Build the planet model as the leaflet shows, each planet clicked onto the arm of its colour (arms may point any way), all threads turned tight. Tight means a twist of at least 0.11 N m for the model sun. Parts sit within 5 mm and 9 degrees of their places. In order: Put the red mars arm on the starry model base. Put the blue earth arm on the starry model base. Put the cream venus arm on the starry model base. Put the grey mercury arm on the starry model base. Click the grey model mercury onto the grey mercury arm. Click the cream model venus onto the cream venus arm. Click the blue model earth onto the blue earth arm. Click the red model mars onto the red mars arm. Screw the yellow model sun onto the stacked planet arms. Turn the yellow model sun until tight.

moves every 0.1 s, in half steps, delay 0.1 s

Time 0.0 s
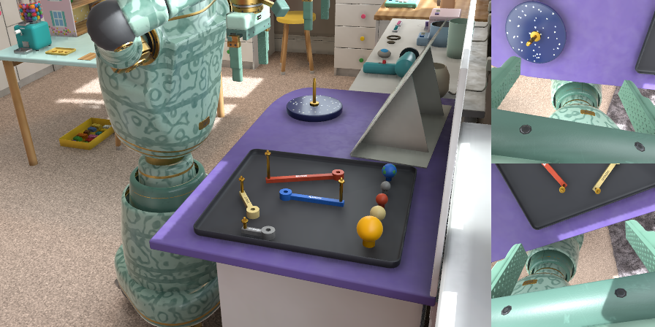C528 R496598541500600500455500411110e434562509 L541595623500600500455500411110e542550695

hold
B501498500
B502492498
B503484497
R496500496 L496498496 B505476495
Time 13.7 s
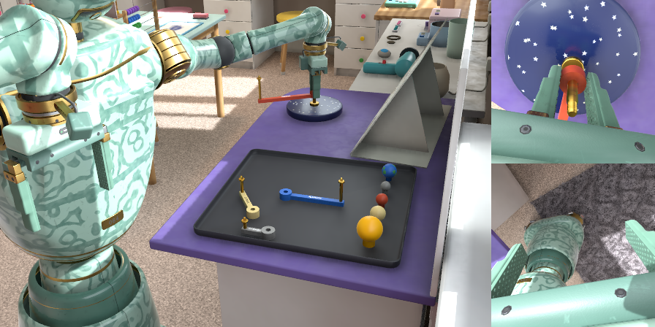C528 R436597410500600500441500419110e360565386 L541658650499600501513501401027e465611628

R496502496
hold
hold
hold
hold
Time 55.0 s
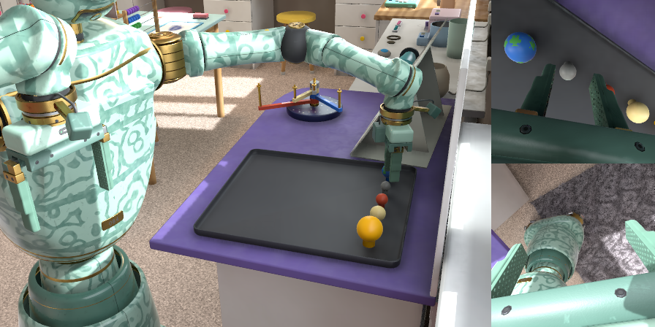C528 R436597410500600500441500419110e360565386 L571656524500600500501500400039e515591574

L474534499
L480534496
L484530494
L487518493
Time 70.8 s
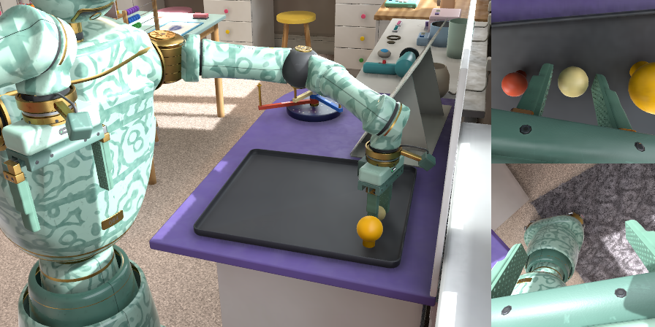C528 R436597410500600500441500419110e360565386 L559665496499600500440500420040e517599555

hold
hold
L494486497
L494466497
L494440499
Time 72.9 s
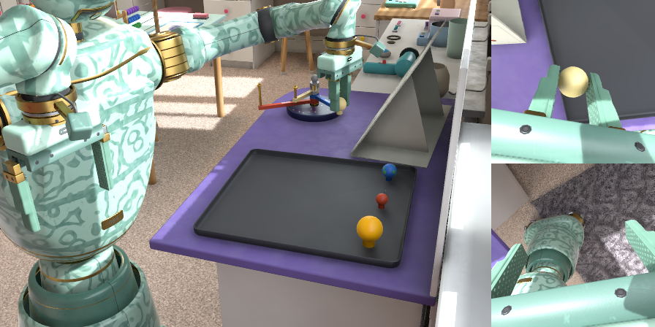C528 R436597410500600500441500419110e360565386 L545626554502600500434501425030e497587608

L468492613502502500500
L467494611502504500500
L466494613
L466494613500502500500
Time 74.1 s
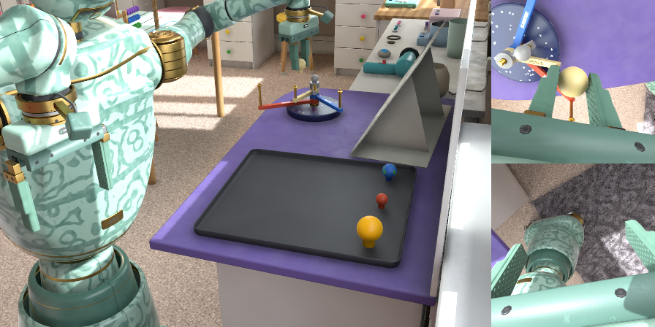C528 R436597410500600500441500419110e360565386 L528625625503600502428503430030e452592634

L492542523502502498500
L496530504
L496514496
hold
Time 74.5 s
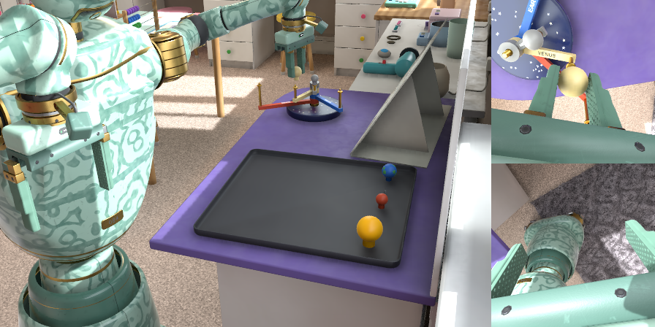C528 R436597410500600500441500419110e360565386 L527634633503600503427504431030e448598634

hold
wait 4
L496498496
hold
hold
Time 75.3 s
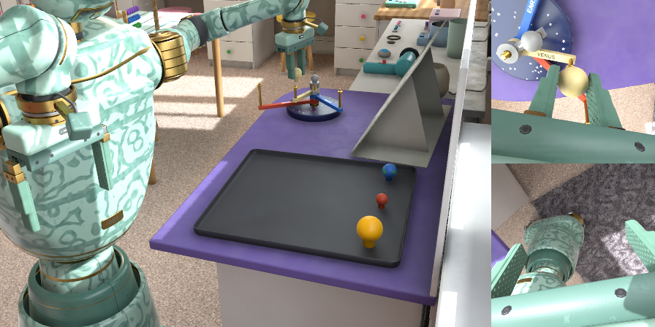C528 R436597410500600500441500419110e360565386 L527634632503600503427504431030e448597634

hold
L490504503
L485510507
L485512509
L489510505
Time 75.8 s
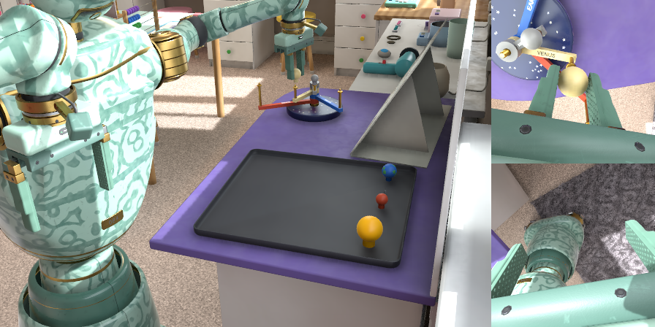C528 R436597410500600500441500419110e360565386 L526635634503600503427504431030e447599634

L494508499e555522490
L498506496e557516490
L499506494e557514490
L498508496e557512490
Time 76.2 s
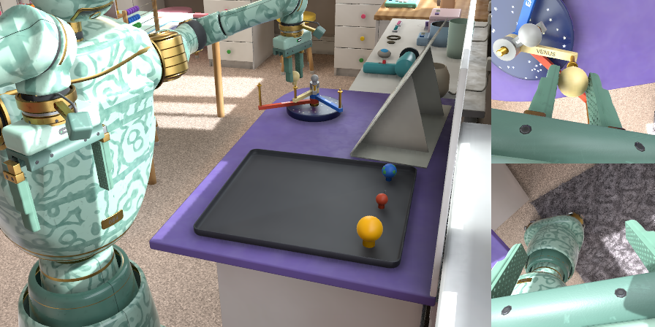C528 R436597410500600500441500419110e360564386 L525637634503600503427504431030e447600634

L496508496
L496508496
hold
hold
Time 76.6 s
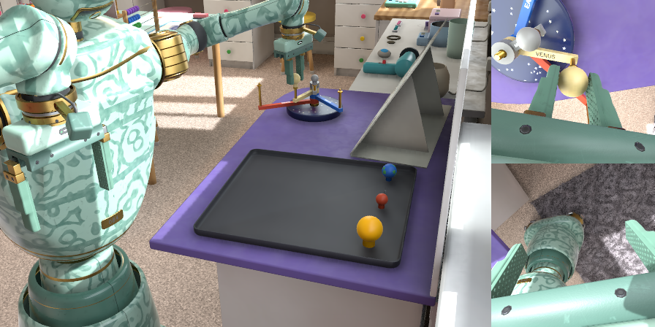C528 R436597410500600500441500419110e360564386 L526639634503600503428504431030e447601634

hold
hold
L494510497500500498500
L492518495502500496500
L492522495503500494500
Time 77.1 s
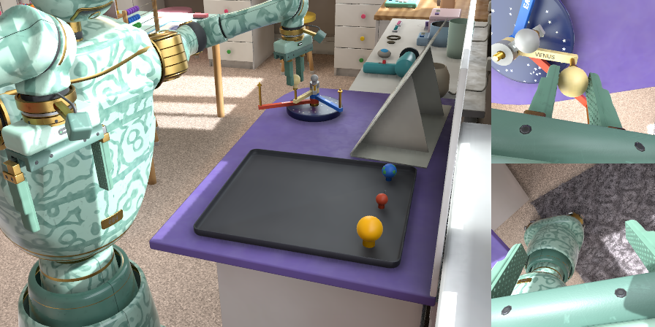C528 R436597409500600500441500419110e360564386 L526640634504600505427507432030e446602634

L494524495500500496500
L494526497500500498500
L496526498
L496524500
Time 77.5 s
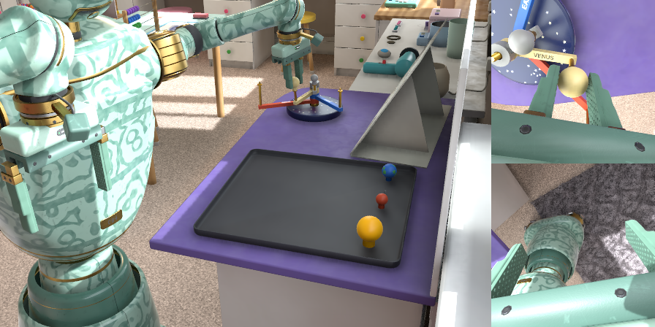C528 R436597409500600500441500419110e360564386 L525641633507599507427510432030e445604634

L496520500
L498510502496500504500
L500498502493500505500
L500492502493498505500
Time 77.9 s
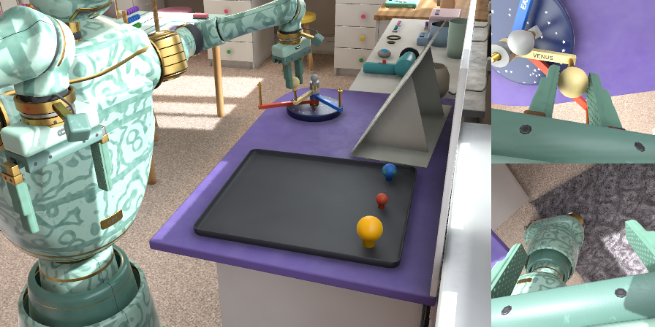C528 R436597409500600500441500419110e360565386 L525641634505600505427507432030e446602634

L500488502494498503500
L500486502489500507500
L502488500487502511500e582490486
L500492498489500509500e576496486
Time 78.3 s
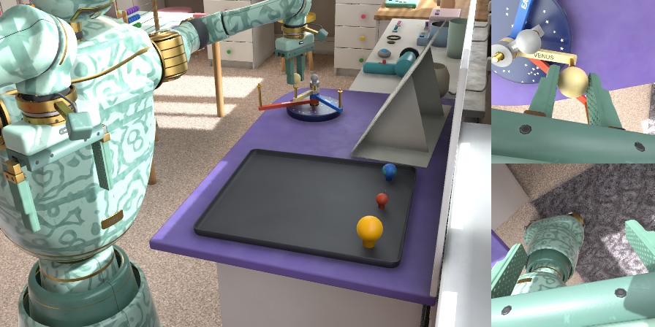C528 R436597410500600500441500419110e360564386 L526638634499600499427498432030e448599634

Le566504487
hold
hold
L495500493500502500516
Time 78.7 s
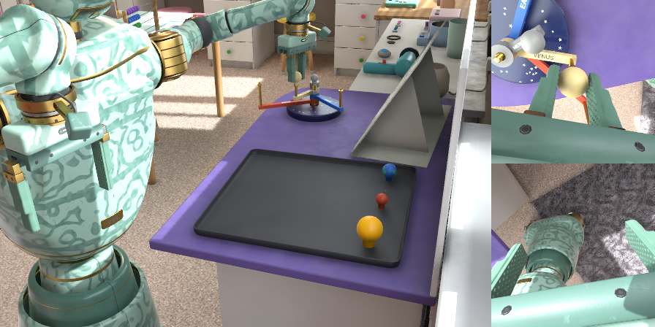C528 R436597410500600500441500419110e360564386 L526638635496600495428494431030e451598633

hold
hold
hold
L495496493
L497480494
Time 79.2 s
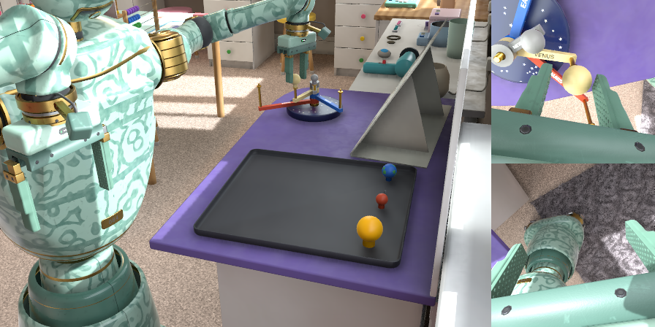C528 R436597410500600500441500419110e360564386 L526638635496600496428494431046e451598633

L497460490
L505446474498494500500
L513444455500488500500
L528464426500480500500
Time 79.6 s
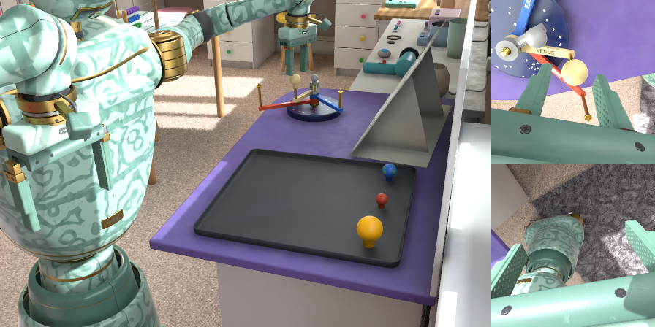C528 R436597410500600500441500419110e360564386 L527631634496600496429494430046e452593634

L540490406500476500500
L545504396500474500500
L545506394500474500500
L543506394500474498500
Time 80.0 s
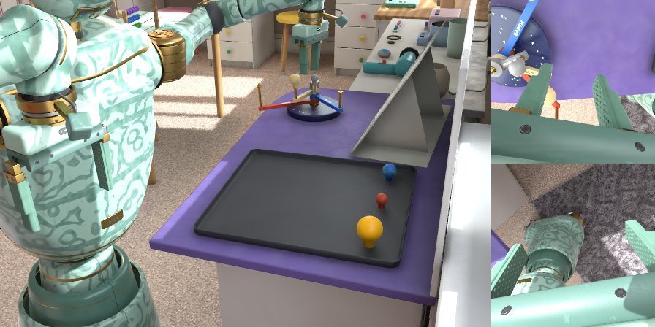C528 R436597410500600500441500419110e360564386 L536627617496600496443495418046e462587631

L543506394500474498500
L543506396500474500500
L543504396500474500500
L543504396500474500500
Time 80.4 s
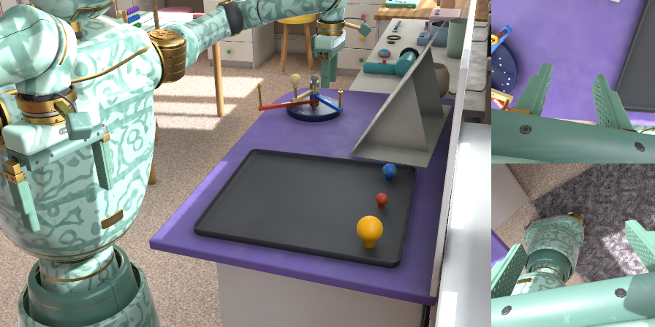C528 R436597410500600500441500419110e360564386 L546629596497600497461496408046e477587625

L543504394502474498500
L543504394502474498500
L543502394500474498500e590520407
L543502396500474498500e582510402
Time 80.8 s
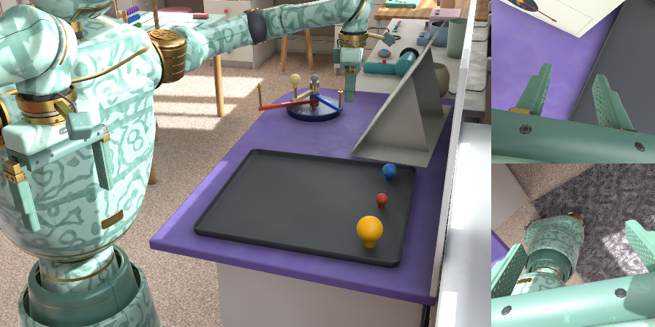C528 R436597410500600500441500419110e360564386 L558631573498600499482498402046e497591609

L541502396500474498500e577508395
L541504396500474498500e570512388
L539512395500474498500
L532534403500474496500
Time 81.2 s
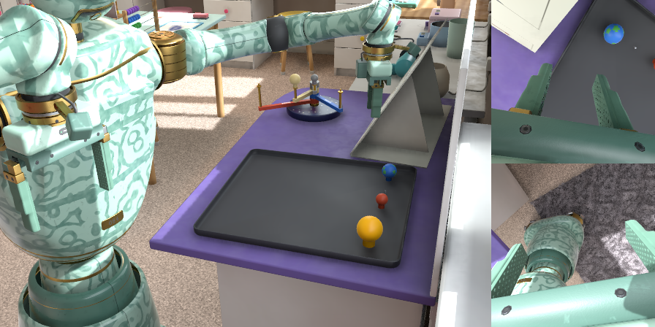C528 R436597410500600500441500419110e360565386 L568632554498600499500499400046e506591596

L524554418500476496500
L514566443500476496500
L502570464500476498500
L494556481500482498500
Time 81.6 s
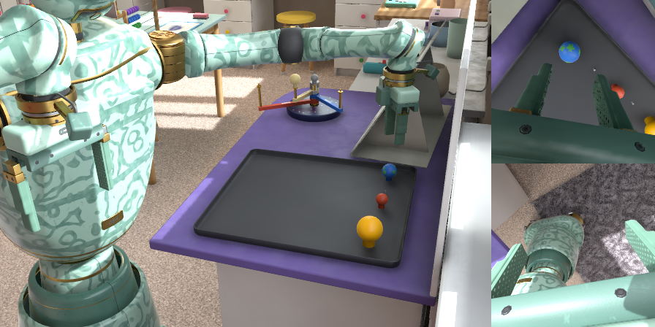C528 R436597410500600500441500419110e360565386 L575643538499600500520500402046e513594581

L489538487498490496500
L485516486498498496500
hold
hold
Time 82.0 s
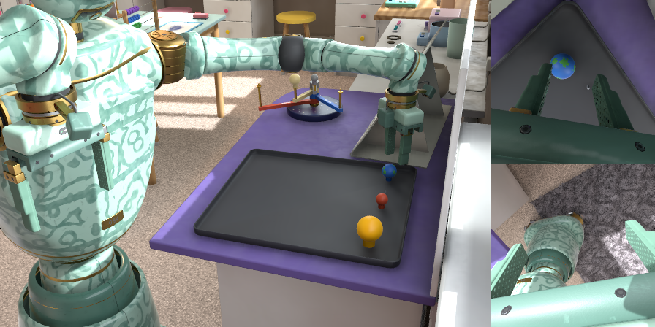C528 R436597410500600500441500419110e360565386 L577653538500600500533500406046e513598580

hold
hold
hold
L482492482
hold
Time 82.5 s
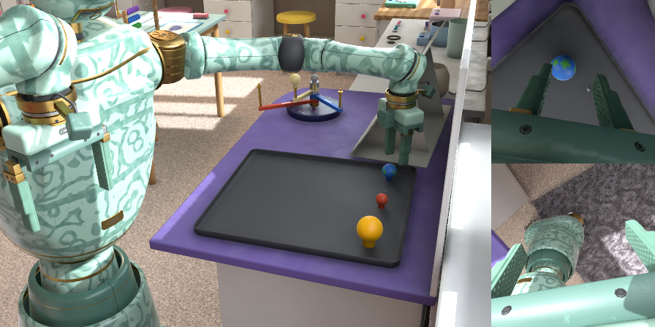C528 R436597410500600500441500419110e360565386 L577653538500600500534500406046e513598580

hold
hold
L473508487
L464524494500506498500
L469534493
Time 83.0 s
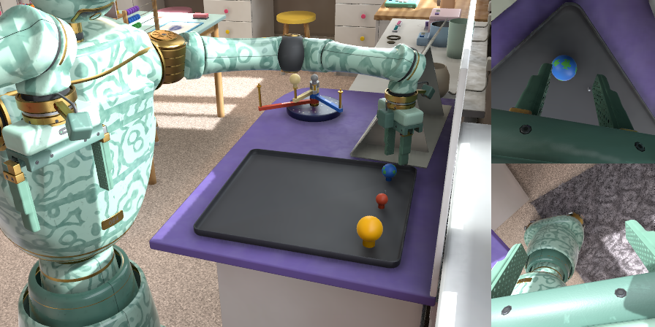C528 R436597410500600500441500419110e360565386 L575655539500600500534500406046e512599583

L477536486
L482528482498508500500
L484518482
L484504482
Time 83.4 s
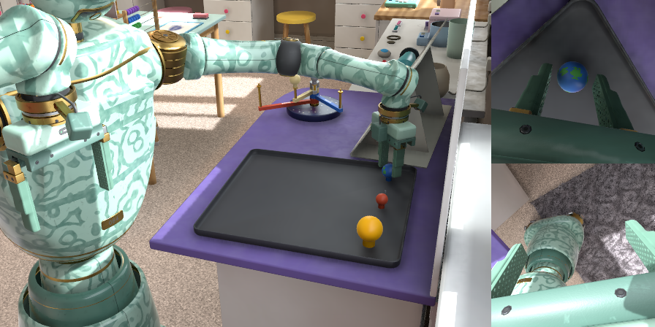C528 R436597410500600500441500419110e360565386 L574663540500600500534500406046e511602583

hold
hold
L484494482498508498477
hold
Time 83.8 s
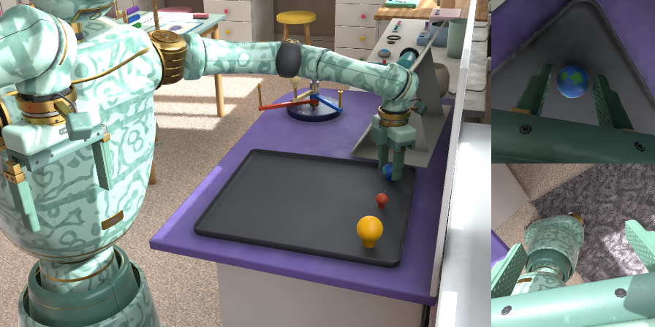C528 R436597410500600500441500419110e360565386 L574664540500600500534500406044e511602583

hold
hold
L484490482
L484472482
L484450482500506500500
